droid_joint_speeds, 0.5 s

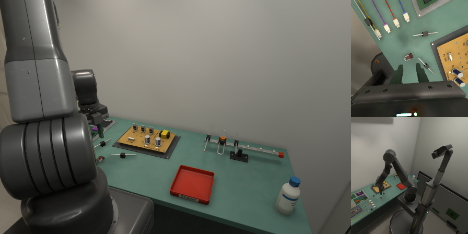R joints -43 44 109 0 27 -26, 384 211 113, 0 0 -100, 93 -36 0, 34. Torso joints 453. Base. Camera -127 -263 549, 84 26 -47, 31 -95 3

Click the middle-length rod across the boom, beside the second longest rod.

[-0.52, 0.20, -0.24, -0.02, 0.04, 0.02, 0.69, 0.000, 0.000, 0.000, 0.000]
